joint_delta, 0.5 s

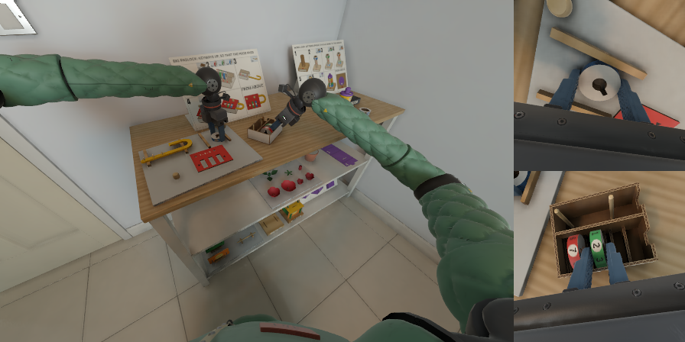R joints 58 44 -47 113 -106 77 1, 787 -127 48, 35 53 -77, 83 -56 0, 20. L joints 106 36 -107 102 -79 80 15, 780 106 23, 0 1 -100, -75 -67 0, 53. Torso joints 449. Base. Camera 145 -8 412, 72 -6 -69, -8 -100 0

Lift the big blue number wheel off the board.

R509501504502508509504500 L500501502500502500495495 B500500500
